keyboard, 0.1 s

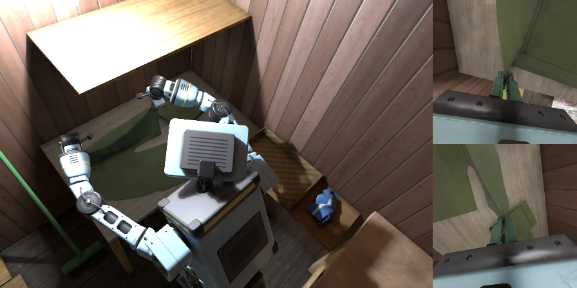R -200 1186 1064, -19 95 24, -55 -31 77, 5. L -543 1300 802, -17 95 25, 54 30 -78, 8. Base. Camera 1446, 9 81 58, 99 -11 0

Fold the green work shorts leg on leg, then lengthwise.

R> d5 s6 x2 L> d3 s4 i1 x3
